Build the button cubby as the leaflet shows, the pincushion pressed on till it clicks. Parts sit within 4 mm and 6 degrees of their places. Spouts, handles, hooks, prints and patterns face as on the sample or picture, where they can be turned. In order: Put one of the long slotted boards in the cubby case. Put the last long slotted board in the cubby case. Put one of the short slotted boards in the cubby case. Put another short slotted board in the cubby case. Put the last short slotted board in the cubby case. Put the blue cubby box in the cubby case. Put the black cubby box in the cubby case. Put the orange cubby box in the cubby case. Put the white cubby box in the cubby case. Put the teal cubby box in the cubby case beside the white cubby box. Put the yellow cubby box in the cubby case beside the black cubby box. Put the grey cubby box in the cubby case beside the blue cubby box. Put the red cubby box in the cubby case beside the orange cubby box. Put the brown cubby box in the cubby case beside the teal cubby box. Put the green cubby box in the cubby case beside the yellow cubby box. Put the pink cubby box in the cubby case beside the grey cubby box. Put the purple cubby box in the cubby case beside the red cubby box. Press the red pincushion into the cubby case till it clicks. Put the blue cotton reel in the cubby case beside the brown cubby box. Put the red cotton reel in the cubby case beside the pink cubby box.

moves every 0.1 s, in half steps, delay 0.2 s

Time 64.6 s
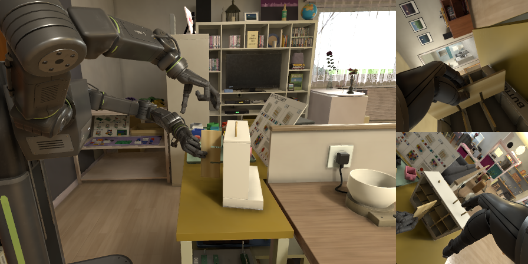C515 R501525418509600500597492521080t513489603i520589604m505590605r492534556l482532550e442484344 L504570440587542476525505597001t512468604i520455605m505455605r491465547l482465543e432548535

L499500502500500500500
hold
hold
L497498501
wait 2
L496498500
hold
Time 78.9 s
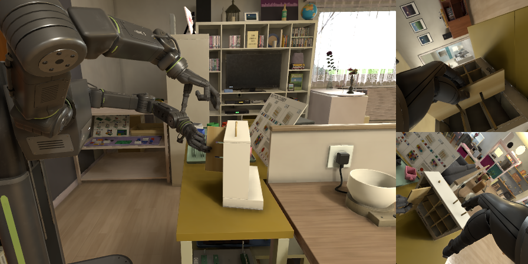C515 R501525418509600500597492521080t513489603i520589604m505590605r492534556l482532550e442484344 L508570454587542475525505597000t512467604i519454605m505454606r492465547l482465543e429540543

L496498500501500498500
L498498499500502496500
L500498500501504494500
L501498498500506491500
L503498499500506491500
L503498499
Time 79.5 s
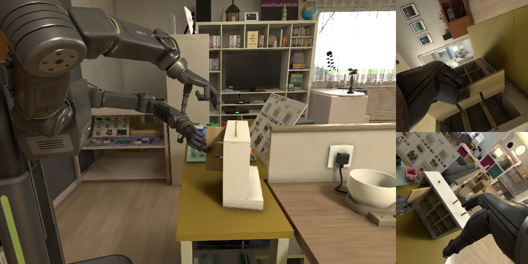C515 R501525418509600500597492521080t513489603i520589604m505590605r492534556l482532550e442484344 L508570454588541475526504596000t512467604i519454605m505454606r492465547l482465543e430539543

L505500498
L506498497
L508498498
L505498498t500488496i500505498r499499500
L503498499
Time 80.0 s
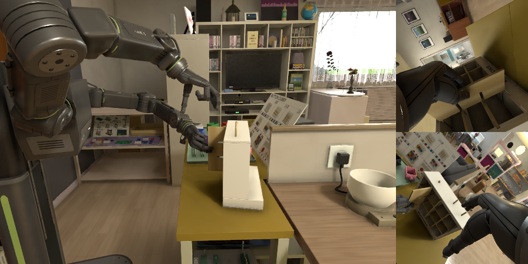C515 R501525418509600500597492521080t513489603i520589604m505590605r492534556l482532550e442484344 L510570453589537472529503596000t512467604i519454605m505454606r492465547l482465543e430539542

hold
hold
hold
L503498499t499490496i499504498
L508498498t499491497i499504499m499506498
L515498497t499492497i499503499m499505497
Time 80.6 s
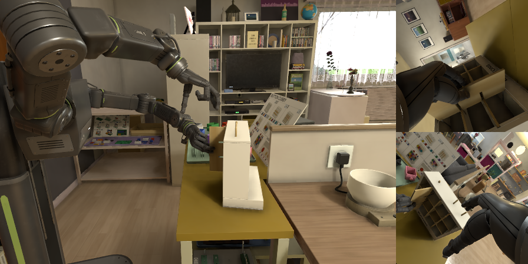C515 R501525418509600500597492521080t513489603i520589604m505590605r492534556l482532550e442484344 L511570453588537472529503596000t512467605i521454605m505454606r491464547l482465543e431540541

L522498496
L527498496t499493498
L530498496m500504498
L525498495l500500501
L518498496r500501501
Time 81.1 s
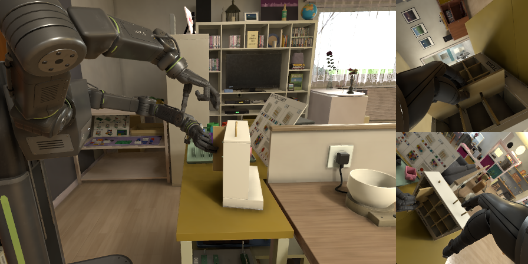C515 R501525418509600500597492521080t513489603i520589604m505590605r492534556l482532550e442484344 L516570452588538472529503596001t512468605i520454605m505454605r491464547l482465543e432545537

L510498499
hold
hold
hold
hold
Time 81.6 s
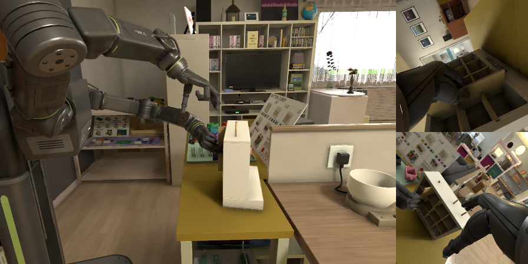C515 R501525418509600500597492521080t513489603i520589604m505590605r492534556l482532550e442484344 L519570452588538472529503596001t512468605i520454605m505454605r491465548l481465544e433547535

Lt500497499i500501499m500502499
Lt500499500i500501500m500501500
Lt500501500i500499500m500499500
Lt500502500i500498500m500498500
Lt500502500i500497500m500497500
Lt500503500i500497500m500497500
Lt500504500i500497500m500496500r500501502l500500501
Lr501502503l501502503
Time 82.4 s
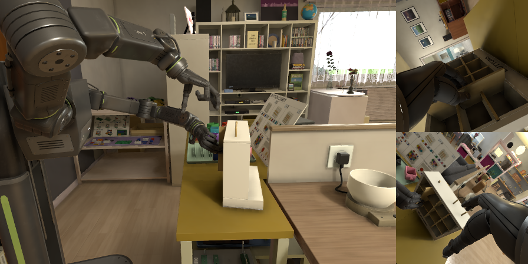C515 R501525418509600500597492521080t513489603i520589604m505590605r492534556l482532550e442484344 L519570452589537472529503596007t512470605i521451605m505451606r491465548l481465544e433547535

Lr500501505l500501503
Lt500500499i499499500l501503503
Lr500500503l501501503
hold
L493498501r500500502
